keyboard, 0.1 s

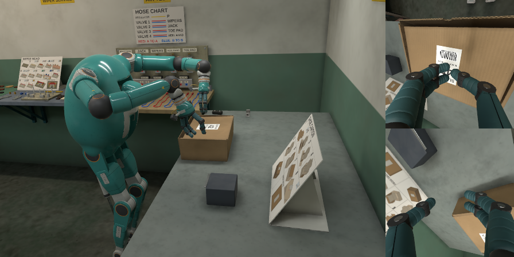R -10 532 1288, 42 91 -7, -67 36 64, 52, tips 0 -35 145, 12 34 147, -12 34 146. L 29 548 1622, -5 92 -39, 19 39 90, 1, tips 0 10 145, 12 -8 146, -12 -8 146. Base. Camera 735, -2 37 93, 100 6 0

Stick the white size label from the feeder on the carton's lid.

L> d6 r4 w24 i1 l1 z18 thumb 0 5 0 index 0 -5 0 middle 0 -7 0
